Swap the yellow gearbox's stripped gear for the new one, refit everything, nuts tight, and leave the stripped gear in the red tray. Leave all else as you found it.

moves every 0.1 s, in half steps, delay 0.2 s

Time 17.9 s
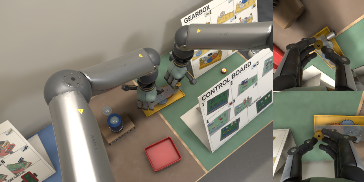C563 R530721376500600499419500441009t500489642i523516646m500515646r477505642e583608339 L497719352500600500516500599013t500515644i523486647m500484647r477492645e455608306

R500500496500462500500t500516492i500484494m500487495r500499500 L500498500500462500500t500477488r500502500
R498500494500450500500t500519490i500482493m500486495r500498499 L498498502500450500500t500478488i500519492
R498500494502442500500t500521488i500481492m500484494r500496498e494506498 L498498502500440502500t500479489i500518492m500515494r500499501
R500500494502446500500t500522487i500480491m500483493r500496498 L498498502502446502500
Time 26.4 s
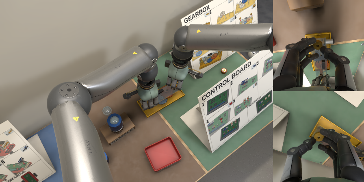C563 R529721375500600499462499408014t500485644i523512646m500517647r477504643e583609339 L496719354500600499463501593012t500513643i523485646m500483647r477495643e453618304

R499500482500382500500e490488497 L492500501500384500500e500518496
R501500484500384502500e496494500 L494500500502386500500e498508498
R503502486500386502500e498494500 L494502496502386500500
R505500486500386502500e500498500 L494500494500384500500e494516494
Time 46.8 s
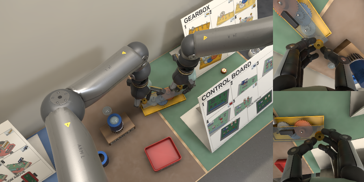C563 R534719367500600500590500543013t500487644i523516647m500518647r477505643e587599340 L490718355500600500465500406009t500513644i523485647m500486647r477495643e448621301

R500462498t500505498i500491497m500490497r500502501e510498499 L500464496500496500500t500493497i500509496m500507497e502474504
R502468498t500503499i500495498m500493498r500503502e512498501 L498470496t500496499i500508497m500505498r500496501e502476504
R500480498m500494498r500503501 L500480498t500496499r500497501
L500492498i500507498m500504499
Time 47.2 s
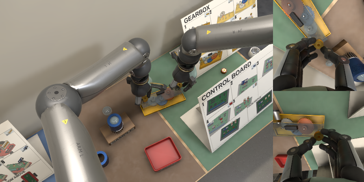C563 R533715367500600500588500548014t500485644i523514646m500516646r477507644e590599340 L491713355501600500470501405010t500514644i523485647m500486647r477492644e447615302

R500498498t500505498i500496499m500495498 Li500506498
hold
R502498498i500497499
R508498501500504502500 L494496502500500502500
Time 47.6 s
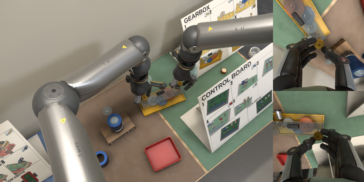C563 R533712367500600500588500548014t500484645i523514646m500516646r477510645e591598341 L491710355501600500470500405011t500515645i523486646m500487647r477489645e447613302

R518498503500510502500 L482498505e504488502
R535500511500524500500 L463498513500502502500e500478500
R551502518500536500500 L442498520500504500500e492482497
R561514522500546500500 L430506525500504500500
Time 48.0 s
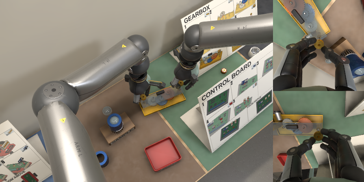C563 R535711367499600500589501545015t500484645i523514646m500516646r477510645e593598341 L489710356500600500470500405011t500515645i523486646m500486647r477489645e447612302

R561528522500554500500 L428520525500504500500
R549548518500556500500 L436540522500506500500
R533564512500554500500 L451558517
R522568508500546498500 L467568512502504500500
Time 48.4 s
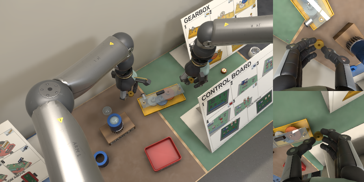C563 R546714372499600500598501518015t500484645i523514646m500516646r477510645e603602341 L477711360500600500468500405011t500515645i523486646m500486647r477489645e445610301

R514560503500534500500 L479568507502504500500t500493497m500504498
R506542498500522500500 L488554501t500492497i500507497r500501500
R506524498502510500500t500504499m500496499 L494534498t500493497i500506498
R502508498502504500500t500502499i500499499m500498499 L500514498t500497499i500503499m500502500
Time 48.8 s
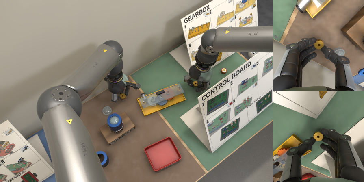C563 R552728375500600500598500481014t500484645i523514646m500516646r477510645e604613341 L467725364500600500464500407011t500515645i523486646m500486647r477489645e448619302

Rt500499500i500501500m500501500 L500504496t500501500i500499500m500500501r500499500
Rr500501500 Lm500499500
Rt500499500i500501500m500501500r500502500 Lt500501500i500499500r500498500
Rt500499500i500501500m500501500 Lt500502500m500499499r500498500
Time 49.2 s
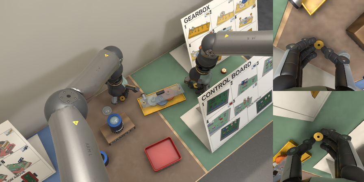C563 R553733375500600500596500473016t500483645i523515646m500517646r477510645e604616341 L466732364500600500464500407012t500516645i523485647m500486647r477490645e450622302

R500498498t500498500i500503500m500502500r500503500 Lt500503500i500498500m500497500r500496500
Rt500494500i500507500m500506500r500508501 Lt500507500i500494500m500492500r500493501
Rt500493500i500507500m500507500r500510501 Lt500509500i500491500m500490500r500490501
Ri500506500m500505500r500509501 Lt500507500i500493500m500493500r500491501
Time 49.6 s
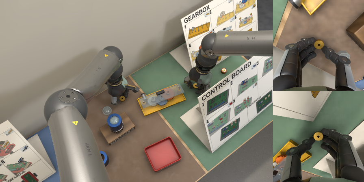C563 R553733375500600500596500473018t500482645i523516646m500518646r477512645e604616341 L466732364500600500464500407015t500517645i523484647m500485647r477488645e450622302

Rr500506501 Li500497500
hold
hold
Rr500501500
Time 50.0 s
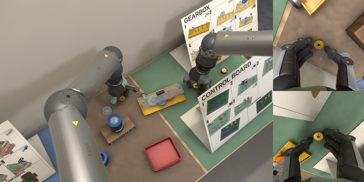C563 R553733375500600500596500473031t500475645i523523646m500524646r477522646e604616341 L466732364500600500464500407031t500525645i523476647m500476647r477478646e450622302

L500496498
hold
R500496498
hold
hold
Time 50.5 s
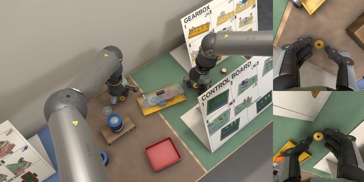C563 R553733375500600500596500473032t500475645i523524647m500524646r477524647e604616341 L466731365500600500464500407032t500526645i523476647m500476647r477477646e450622302

hold
R500492498 L500490496
R500484498t500498500i500502500m500502500r500502500 L500480496t500498500i500502500m500503500r500501501
R500470496t500495500i500505500m500505500r500505500 L500464496t500497499i500502499m500502499r500501500
R496458496500506498500t500491500i500508500m500508500r500509500 L502452496t500492498i500505499m500505499r500503500
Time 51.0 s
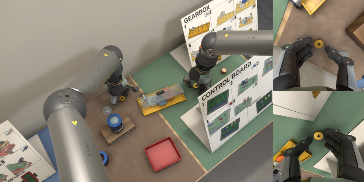C563 R553732375499600500596501473032t500475645i523524647m500524646r477524647e604616341 L466730364500600500464500407032t500526645i523476647m500476647r477477646e449622302

R484446495500520498500t500489500i500511500m500511500r500511500 L500438498t500499500i500501500m500501500r500501500
R470440494500536500500t500488500i500511500m500511500r500511500 L500434498t500495498i500503499m500503499r500503499
R453440491500558500500r500508500 L498446498t500502501i500499500m500499500r500500501
R439446486498574500500 L498464496r500499500
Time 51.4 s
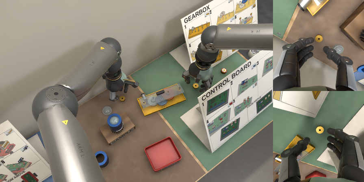C563 R550722375500600500593500463049t500466645i523533647m500533647r477533647e605611341 L466719365500600500464500407025t500522644i523479646m500479646r477479646e446616301

R431466479498582500500 L500480496r500499500
R434488473500582500500
R448502474500562500500 L500498498
R467504482500540500500 L502498498
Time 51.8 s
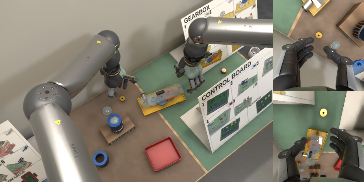C563 R537713371500600500560500420061t500460645i523538647m500538647r477539647e599610341 L466712364500600500464500407026t500523645i523479646m500479646r477478646e443611300

R487504489500518500500
R498500496
hold
hold
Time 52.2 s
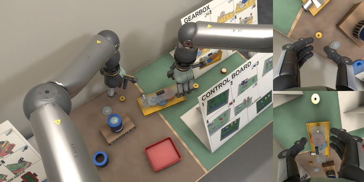C563 R531714368500600500537500407061t500460645i523538647m500538647r477539647e594614341 L466712364500600500464500407027t500523645i523479646m500479646r477478646e444611300

R500510500496500498500
R500522500492500497500
R500530498
R502534498498500500500
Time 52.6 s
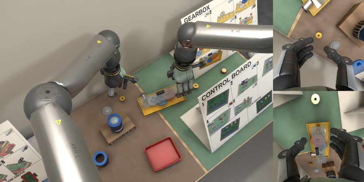C563 R531716368501600498537498407061t500460645i523538647m500538647r477539647e592614340 L466712364500600500464500407027t500523645i523479646m500479646r477478646e444611300

R502530496
R502522496t500502500i500498500m500498500r500498500
R502514498t500505500i500495500m500495500r500495500
Rt500509500i500491500m500491500r500491500
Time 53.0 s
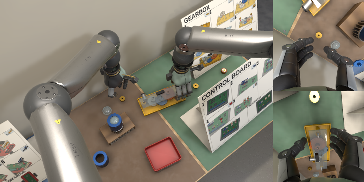C563 R531722368501600496537496407061t500460645i523538647m500538647r477539647e589618340 L466713364500600500464500407027t500523645i523479646m500479646r477478646e444611300

Rt500511500i500489500m500489500r500489500
Rt500503500i500499500m500499500r500499500
Rt500510498i500495499m500495499r500495499
Rt500517495i500493498m500492498r500492498
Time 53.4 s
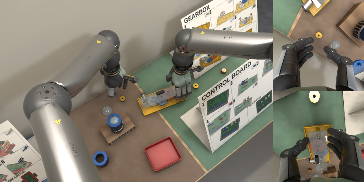C563 R531724368501600496537496407046t500467645i523530647m500530647r477531647e589620339 L466712364500600500464500407027t500523645i523479646m500479646r477478646e444611300

Rt500522493i500489497m500488497r500488497
Rt500520494i500489498
Rt500521494i500488498m500487498r500487498
hold
Rm500488498
Rr500488497
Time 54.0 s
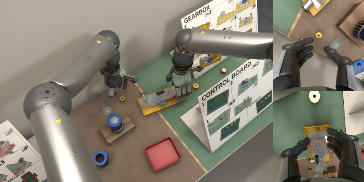C563 R531724368501600496537496407043t500470644i523530646m500530646r477530646e589620339 L466712364500600500464500407027t500523645i523479646m500479646r477478646e444611300

hold
R500496498
R500492498
R500486496
R502482496
R502474498
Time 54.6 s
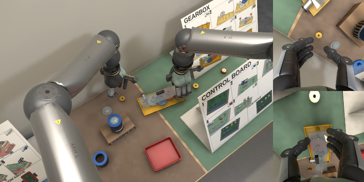C563 R531723368501600496537496407043t500469644i523529646m500530647r477530647e589619339 L466712364500600500464500407027t500523645i523479646m500479646r477478646e444611300

R502470498
R502472498e494474504
R502480498
R500486496
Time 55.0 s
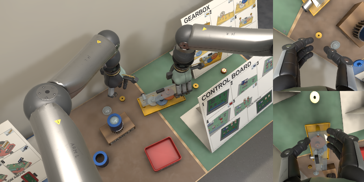C563 R531718368501600496537496407043t500469644i523529646m500530647r477530647e590617340 L466712364500600500464500407027t500523645i523479646m500479646r477478646e444611300

hold
hold
hold
hold
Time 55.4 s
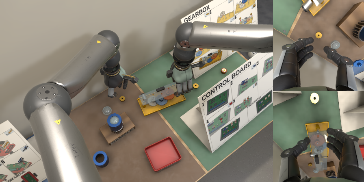C563 R531716368501600496537496407043t500469644i523529646m500530647r477530647e590613340 L466712364500600500464500407027t500523645i523479646m500479646r477478646e444611300

R504492498500496500500 L512498497500510500500
R510484501500492500500 L527498494500524500500
R528478508500480500500 L549496491500544500500
R549476516500462500500 L569496491500562500500
R572470525500444500500 L585494492500576502500e552484528
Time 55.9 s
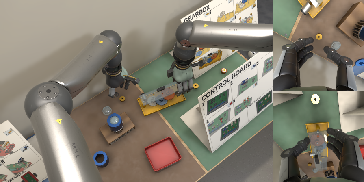C563 R531715368502600496539496408043t500469644i523529646m500530647r477530647e591612340 L467713364500600500459500409027t500523645i523479646m500479646r477478646e445611301

R588466530500432500500 L597496493500586502500e566476529
R588466530500432502500 L600496497500590500500e572484531
R578470528500438502500 L600498501500592498500e576490527
R555478520500454500500 L598502505500590498500
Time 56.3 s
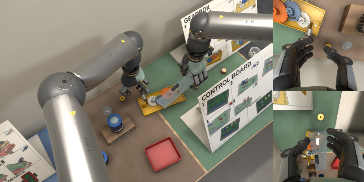C563 R545709374503600497572496430042t500469644i523529646m500530647r477530647e601605341 L485712363499600500415499447027t500523645i523479646m500479646r477478646e454607305

R531484510500472498500 L592504507500586500500
R514492503 L582508508500578500500
R502496498500498500500 L570508507500568500500
R498498496 L548506503500548500500
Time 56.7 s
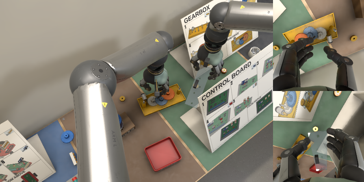C563 R558704379504600498591496459042t500469644i523529646m500530647r477530647e609599341 L507713365500600500401500511027t500523645i523479646m500479646r477478646e471605310

R498498496500500500500 L528502502502528498500e528514504
L512500499502514498500e510514501
hold
hold
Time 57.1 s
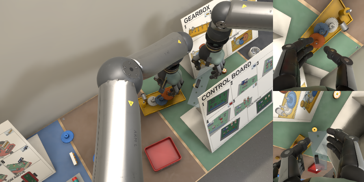C563 R559704379504600498592496460042t500469644i523529646m500530647r477530647e610599341 L518714367499600499411499546027t500523645i523479646m500479646r477478646e483606312

hold
R500496498
hold
L496498496
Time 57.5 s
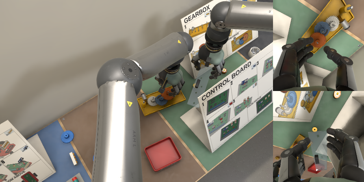C563 R559704379504600498592496461042t500469644i523529646m500530647r477530647e610599341 L519715367500600500413500550027t500523645i523479646m500479646r477478646e483607312

hold
hold
hold
R498496498 L498508496m500501500r500501500
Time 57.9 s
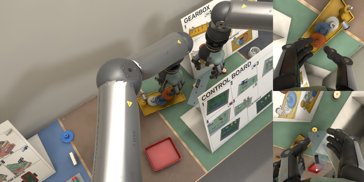C563 R559704379504600498592496460042t500469644i523529646m500530647r477530647e610599341 L519715367500600500413500550027t500523645i523479646m500479646r477478646e482607312

L498520496t500498500i500501500
L498532498t500495500i500504500m500504500r500504500
L498536498r500504500
L500528496t500495500m500504500r500504500e510538497
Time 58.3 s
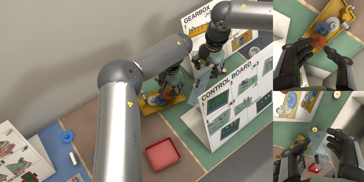C563 R559703380504600498592496460042t500469644i523529646m500530647r477530647e610598341 L519717367500600500413500550026t500523645i523479646m500479646r477479646e483608312

L498516498t500495500i500504500m500504500r500504500
R498498496 L498510498t500495500m500504500r500504500
L498506496t500495500i500504500m500499500r500504500
Lt500496500i500504500m500499500r500504500
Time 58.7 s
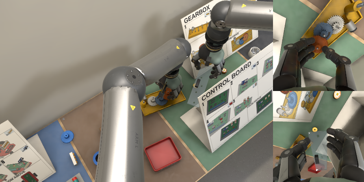C563 R559703380504600498592496460042t500469644i523529646m500530647r477530647e610598341 L519723367500600500413500550018t500518645i523482646m500482646r477483646e484614311

Lt500500499i500504500r500504500
Lt500501500i500504500
Lt500496498i500500499m500503499r500501499
Lt500487495i500503498m500507498r500504498
